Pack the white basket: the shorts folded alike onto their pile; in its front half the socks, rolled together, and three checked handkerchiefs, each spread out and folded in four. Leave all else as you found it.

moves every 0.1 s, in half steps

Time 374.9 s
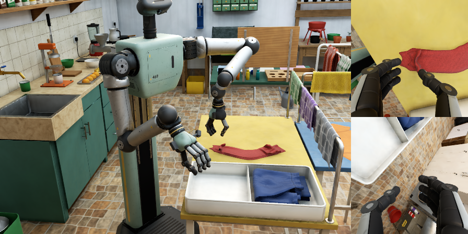C522 R516657524548574454554433448040t500470645i523528647m500528647r477528647e438665600 L550689669500600499584500446037t500528645i523473646m500474646r477473646e597582714

B499499498
hold
hold
hold
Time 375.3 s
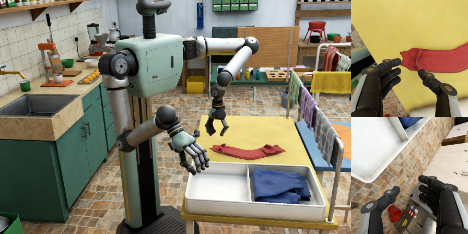C522 R515657524548574453553433448040t500470645i523528647m500528647r477528647e438665600 L549689669500600499584500446037t500528645i523473646m500474646r477473646e597582714

hold
L498514501499500498500t500503500i500498500m500497500r500498500e497518503
L497528500499500496500t500506500i500494500m500494500r500494500e498540504
Re504498502 L497534500499500496500t500506500i500494500m500494500r500494500e495546507
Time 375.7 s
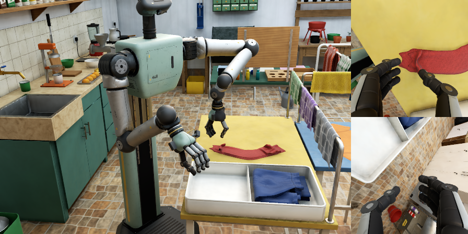C522 R515657524548574454553433448040t500470645i523528647m500528647r477528647e438665600 L549692669501600499584499446041t500530645i523472646m500471647r477472647e596586714

L498534501496500495500e495538509
L498534501496498495500e493534503
L499532498498498494500m500499500
L499534498t500501500
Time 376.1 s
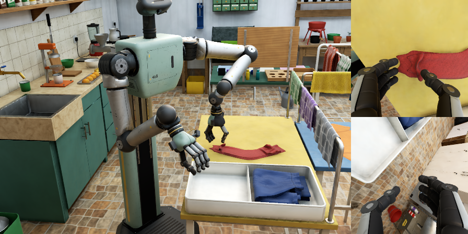C522 R515657524548574453553433448040t500470645i523528647m500528647r477528647e438665600 L549700669504600497584495447049t500534645i523467646m500468647r477467647e596594714

L498530501497500497500
L498518501
hold
hold
